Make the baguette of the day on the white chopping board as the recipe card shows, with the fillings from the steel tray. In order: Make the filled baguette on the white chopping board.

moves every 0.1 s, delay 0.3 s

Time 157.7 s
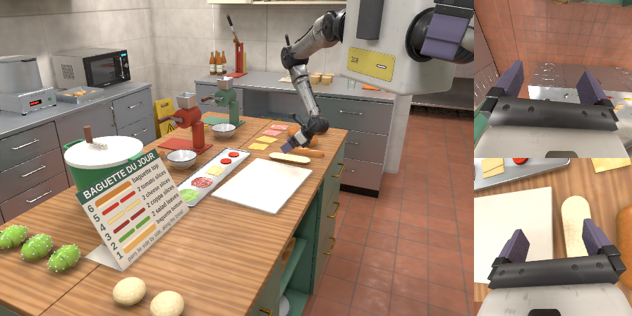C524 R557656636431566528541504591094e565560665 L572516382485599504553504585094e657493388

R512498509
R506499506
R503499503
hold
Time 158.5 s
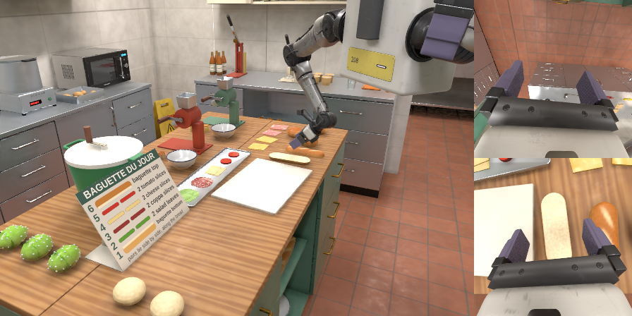C524 R567654643432567530540500592094e568557667 L572516382485599504553504585094e657493388

R491512504
R484521506500501500500
R481529508e495515491
R484531506
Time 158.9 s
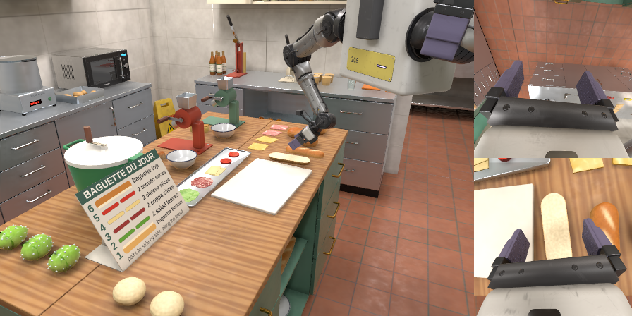C524 R565656644432567530540500592092e568557667 L572516382485599504553504585094e657493388

R491528503
R498524501
R500519500
R500512500
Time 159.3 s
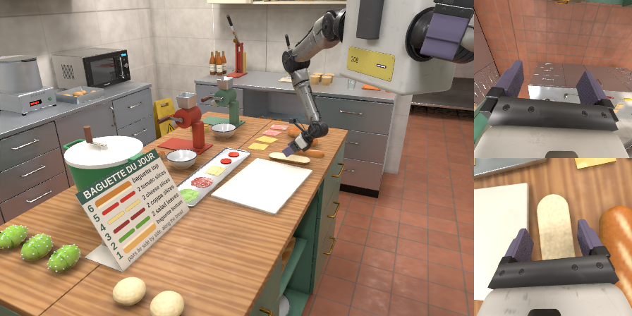C524 R559667646432567530541501591078e567563664 L572516382485599504553505585094e657493387

hold
hold
R500500500501500499475
hold
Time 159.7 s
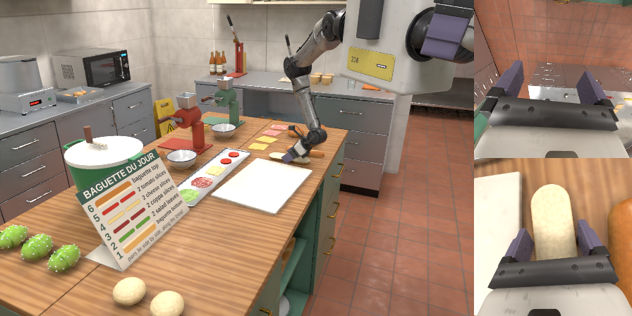C524 R559674647432567530541500591078e568569661 L572516382485599504553505585094e657493387

R500500500500500500500
hold
hold
hold
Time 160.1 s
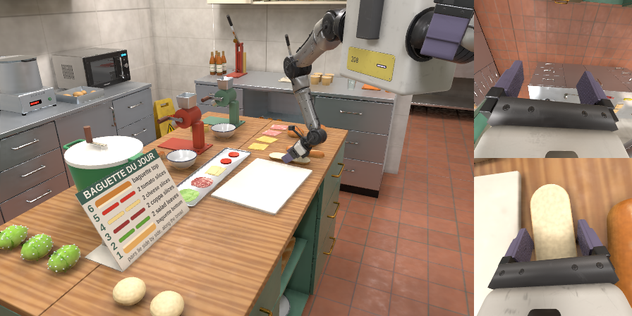C524 R559674647433567531541499591078e568570661 L572516382485599504553505585094e657493387

hold
hold
hold
hold
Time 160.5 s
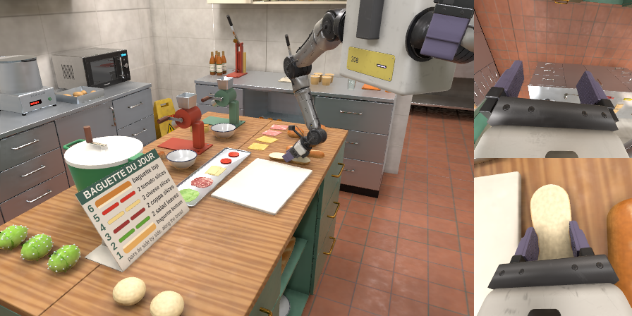C524 R559674647432567531541500591053e568570661 L572516382485599504553504585094e657493387

R500492500
R500482500
R500470500
R499463499
R497461497500497500500
R494464493500494500500
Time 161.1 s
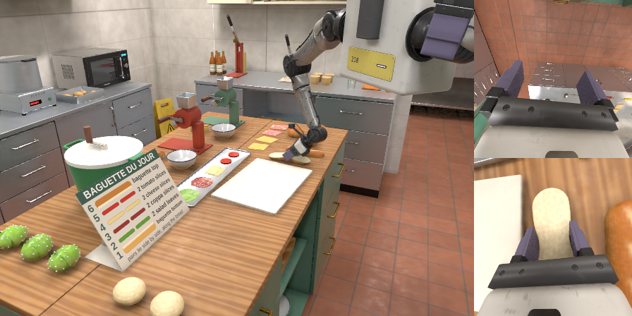C524 R559671647432567531541500591053e567567662 L572516382485599504553505585094e657493387

R490476487500488500500
R485488481500484501500
R483497478500482501500
R483500477500481500500
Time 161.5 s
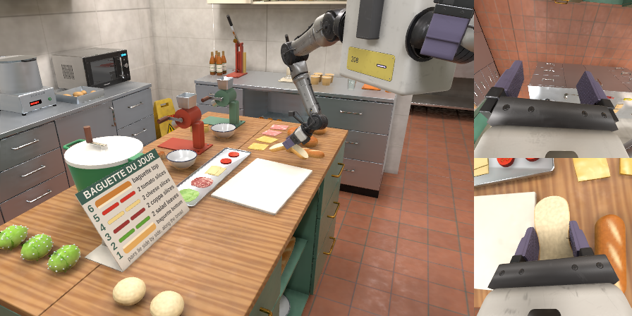C524 R558655645432567528538499593053e565554667 L572516382485599504553504585094e657493387

R484501477500481500500
R484500477500481500500
R484500477499481500500
R484500478499481500500
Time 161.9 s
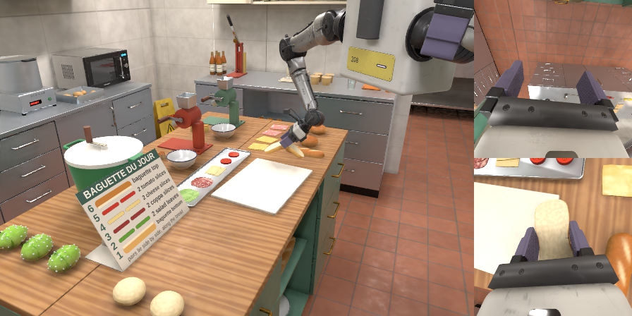C524 R551652637427567510513499599053e563551668 L572516382485599504553505585094e657493387

R485501478500481500500
R485501478500481500500
R485501478500482500500
R484500478500482500500
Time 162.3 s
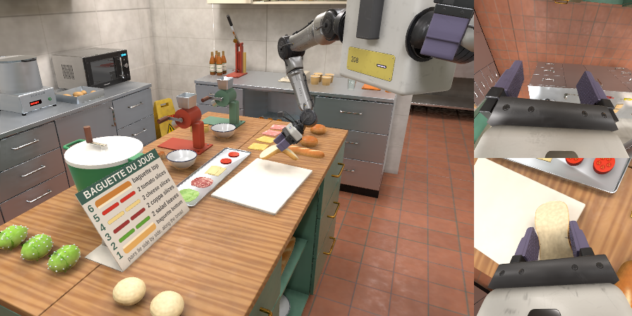C524 R544652627426567490486500599053e561550668 L572516382485599504553505585094e657493387

R485500478500481500500
R485500478500481500500
R485501478500481500500
R485501477499482500500
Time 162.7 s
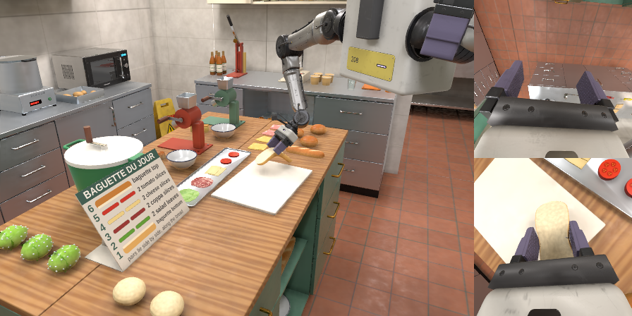C524 R538653618432567471460500592053e559549667 L572516382485599504553504585094e657493387

R485501478499482500500
R486500478500481500500
R486500479500481500500
R487500480500483500500e488502494
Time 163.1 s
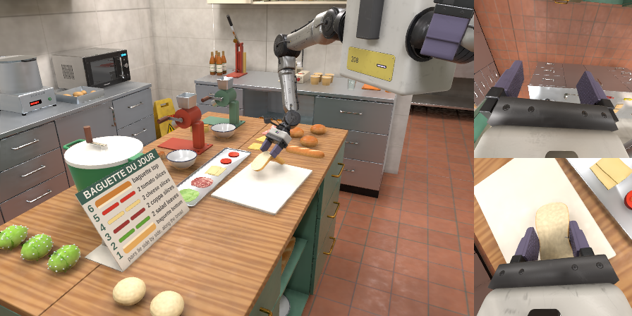C524 R531653608442567453437500577053e557549666 L572516382485599504553505585094e657493387

R489500485500487500500e490502495
R492500489500491500500
R498501495500495499500
hold
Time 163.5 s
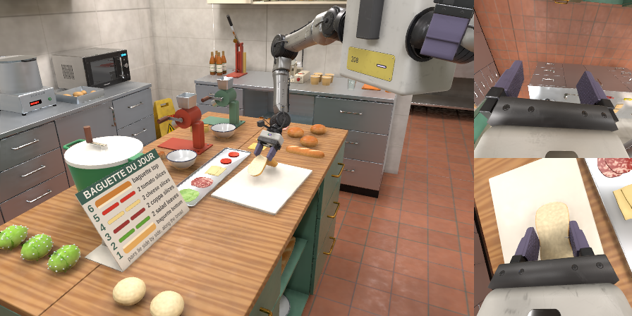C524 R526654599457567440419500558053e553550664 L572516382485599504553504585094e657493387

hold
hold
hold
hold
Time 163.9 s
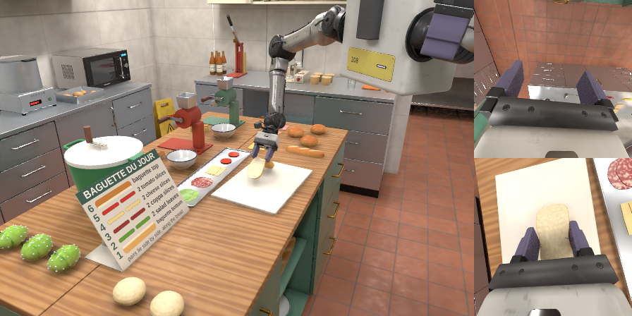C524 R524654596462567436414500551053e551551664 L572516382485599504553504585094e657493388

R499506500
R499513500
R500519499
R500522499
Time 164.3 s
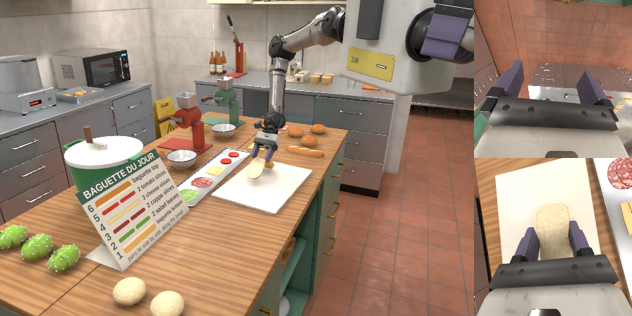C524 R524654597462567436414500551053e551551664 L572516382485599504553504585094e657493388

R500524500
R500524500
R499520500
R499516500500500500529
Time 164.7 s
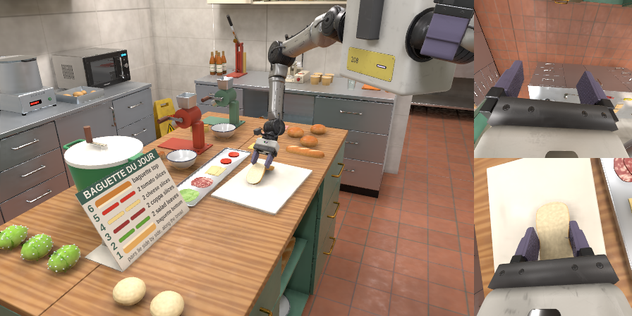C524 R523662596462567436414500551053e550557661 L572516382485599504553505585094e657493388

R500509500
R500504500
hold
hold
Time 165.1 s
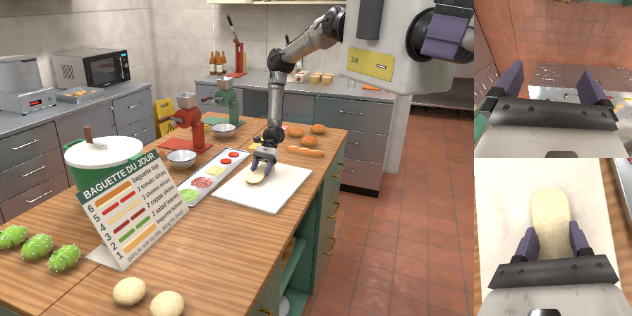C524 R523670596462567436414500551053e550563657 L572516382485599504553505585094e657493388

hold
hold
hold
hold
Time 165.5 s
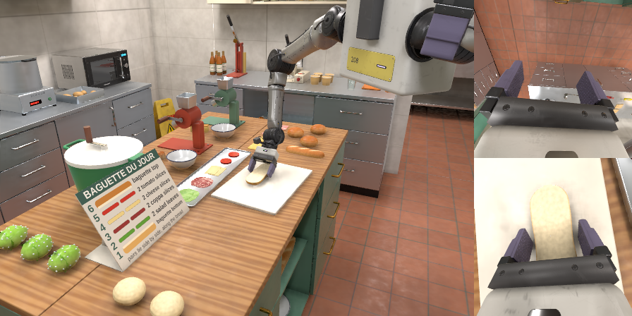C524 R523671596462567436414500551082e549564656 L572516382485599504553504585094e657493388

hold
R500491500
R498481499500502500460
R491474496500507501460
R483473491500512501460
R476482487499516501500
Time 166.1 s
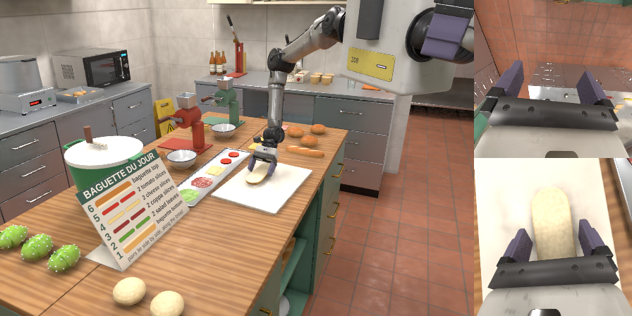C524 R523668596462567436414500551082e550563657 L572516382485599504553505585094e657493388

R473493487499518502460
R473500486500519502462
R473500486500519501500
R473500487500519501500e488513485
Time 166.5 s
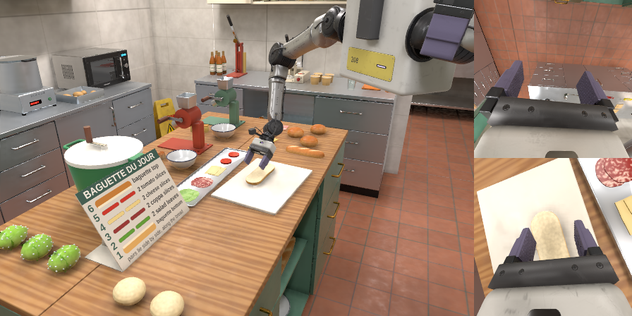C524 R515659593450566444425499566063e551559660 L572516382485599504553504585094e657493388

R473501487500519501500
R473501487500520502500
R474501487499520502500
R474500488499519501500
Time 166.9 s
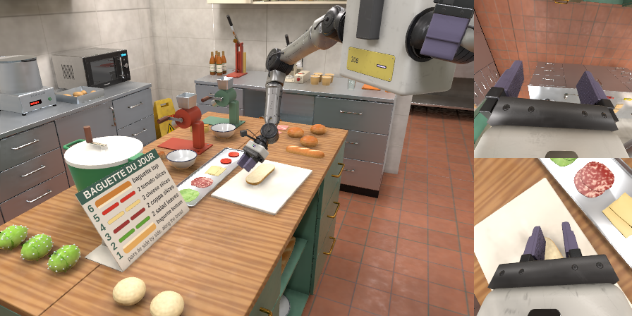C524 R504659587436565460446498584030e548564655 L572516382485599504553505585094e657493388

R474500487500519501500
R474500487500519501500
R475500486500519502500
R474500487500519502500
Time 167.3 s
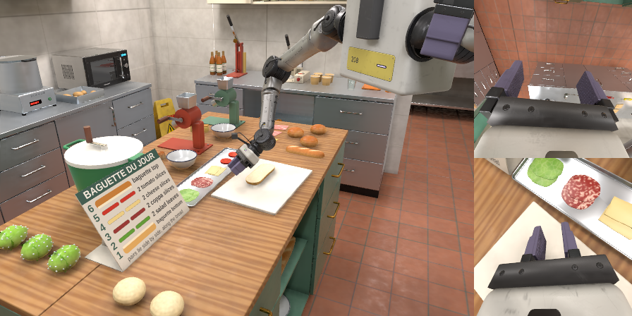C524 R493660582426563479471498596030e544571648 L572516382485599504553505585094e657493387

R475500487500519501500
R474500487500519501500
R475500487500519501500
R475500487499520502500
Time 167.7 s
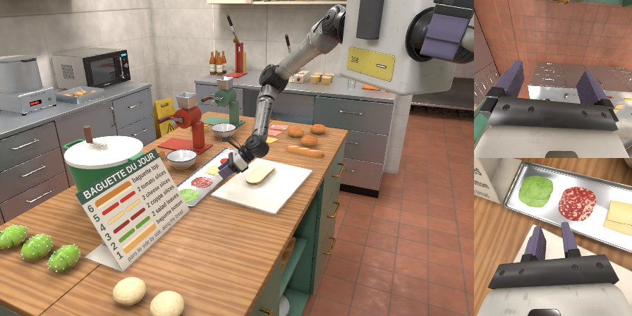C524 R482660576421561500498498600030e540579637 L572516382485599504553505585094e657493387

R475500487499519502500
R476501487500519501500e488511462
R477500488500518501500
R481499490500514501500
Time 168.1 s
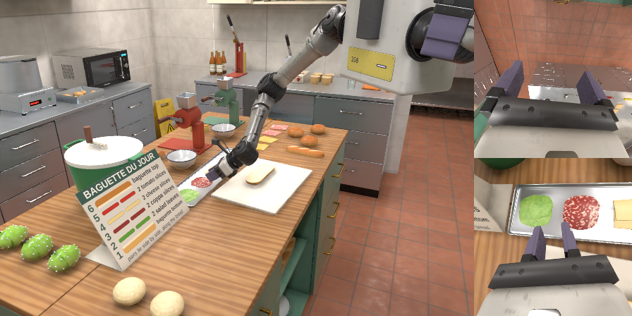C524 R471660571423560522526499596030e536586624 L572516382485599504553505585094e657493387

R488500494500509501500
R495501497500505501500
hold
R500499500500500500500
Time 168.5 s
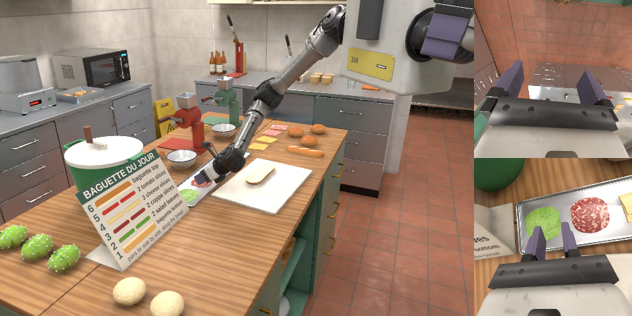C524 R462660566429559538548500588030e532590609 L572516382485599504553505585094e657493388

hold
R499500500
R495503502500499500500
R488506506500497500500
